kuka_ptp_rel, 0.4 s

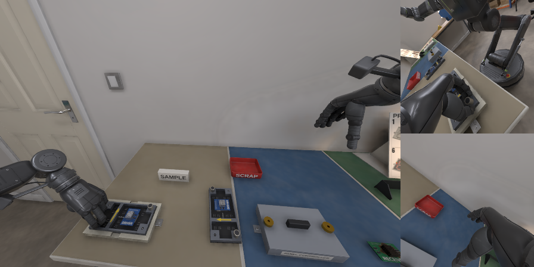R joints 115 57 -66 93 -101 97 -147, 534 -326 311, 0 0 -100, 100 0 0, 96, tips 15 -12 123, 21 106 124, 4 106 125, -13 107 122, -28 104 102. L joints 117 80 -115 96 129 -84 -94, 382 385 42, 0 0 -100, 27 96 0, 20, tips 16 -29 125, 24 -64 125, 6 -64 125, -10 -41 64, -21 -39 58. Torso joints 188. Base. Camera 167 10 497, 87 9 -48, 10 -100 -1

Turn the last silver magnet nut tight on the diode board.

R: PTP_REL {A1 -0.04, A2 -0.07, A3 -0.03, A4 -0.13, A5 -0.04, A6 -0.05, A7 -0.06}
L: PTP_REL {A1 -1.49, A2 14.65, A3 4.85, A4 15.61, A5 -16.13, A6 21.84, A7 44.24}
L: GRIP(19.7)
L: SET_ring({ring_x 0.0, ring_y 1.2, ring_z 2.1})
